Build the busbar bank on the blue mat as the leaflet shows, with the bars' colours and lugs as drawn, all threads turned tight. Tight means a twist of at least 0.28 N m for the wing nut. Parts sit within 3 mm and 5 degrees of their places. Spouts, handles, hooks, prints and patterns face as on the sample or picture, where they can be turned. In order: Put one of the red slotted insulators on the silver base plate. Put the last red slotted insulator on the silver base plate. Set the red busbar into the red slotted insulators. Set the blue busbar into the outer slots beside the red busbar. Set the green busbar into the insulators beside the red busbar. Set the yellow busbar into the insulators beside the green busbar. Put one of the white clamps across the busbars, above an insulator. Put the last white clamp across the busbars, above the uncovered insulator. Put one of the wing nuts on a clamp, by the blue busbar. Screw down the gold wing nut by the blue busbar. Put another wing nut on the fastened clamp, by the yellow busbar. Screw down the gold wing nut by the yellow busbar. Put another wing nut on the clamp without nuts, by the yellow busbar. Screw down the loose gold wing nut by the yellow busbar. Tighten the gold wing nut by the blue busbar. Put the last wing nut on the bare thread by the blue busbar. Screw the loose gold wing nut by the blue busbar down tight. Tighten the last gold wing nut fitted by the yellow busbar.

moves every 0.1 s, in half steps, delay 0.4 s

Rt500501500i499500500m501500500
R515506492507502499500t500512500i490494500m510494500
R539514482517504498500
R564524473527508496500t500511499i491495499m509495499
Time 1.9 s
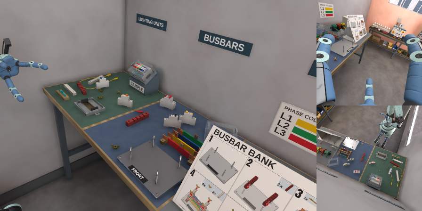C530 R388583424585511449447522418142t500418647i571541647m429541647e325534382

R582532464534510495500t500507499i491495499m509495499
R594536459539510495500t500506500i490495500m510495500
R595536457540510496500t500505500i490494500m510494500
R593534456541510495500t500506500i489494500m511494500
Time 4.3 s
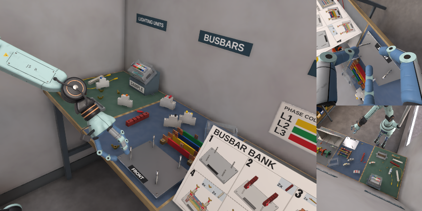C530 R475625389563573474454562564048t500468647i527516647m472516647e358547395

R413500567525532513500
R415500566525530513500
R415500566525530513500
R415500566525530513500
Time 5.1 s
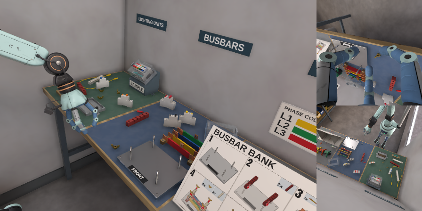C530 R437626419538591481487525596049t500467647i528516647m472516647e341539397

R415500564525530513500
R414502565525532513500
R414502565525532513500
R415500564525530513500
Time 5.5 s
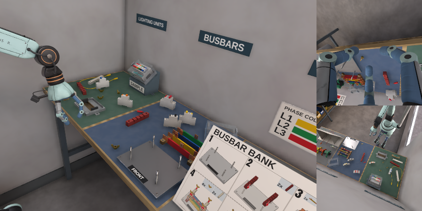C530 R418626433526596491509507599049t500467647i528516647m472516647e334537396

R412500564525530513500
R411502566525532513500
R414502565527532512500
R415500564526530511500
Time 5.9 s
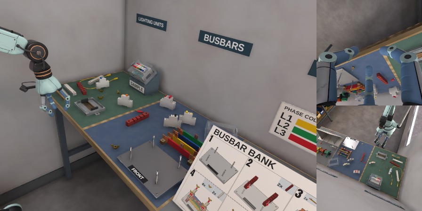C530 R399626447516599504533491594049t500467647i528516647m472516647e328535393

R412500564525530513500
R412502564525532513500
R411502566527532514500
R412502564527530512500
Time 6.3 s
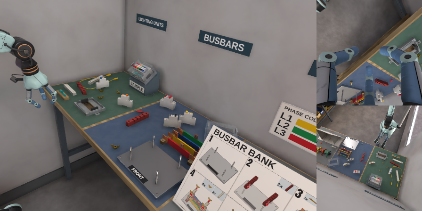C530 R380626462511598519556478580049t500467647i528516647m472516647e324534388

R412502564526530511500
R412502564525530513500
R412502564525530513500
R423502557522526509500
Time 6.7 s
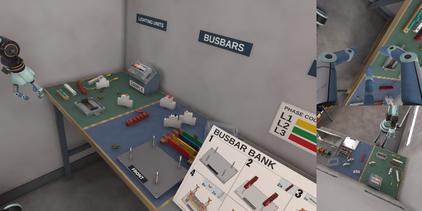C530 R361626476509594534575471559049t500467647i528516647m472516647e322533384

R442502542519520508500
R464502526511512506500
R484502510505504503500
R496500503
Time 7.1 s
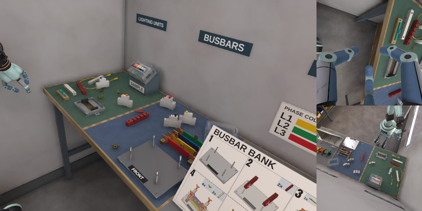C530 R342627490511587548589470535049t500467647i528516647m472516647e325534383

hold
hold
B503500501
B510501503
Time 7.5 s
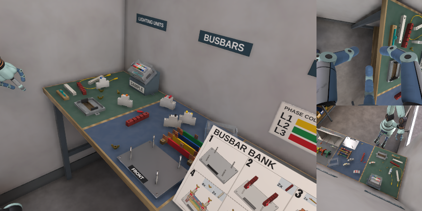C530 R336627495512584553592471525049t500467647i528516647m472516647e326534386

B519503505
B528504507
B537505510
B546506512
B553507514
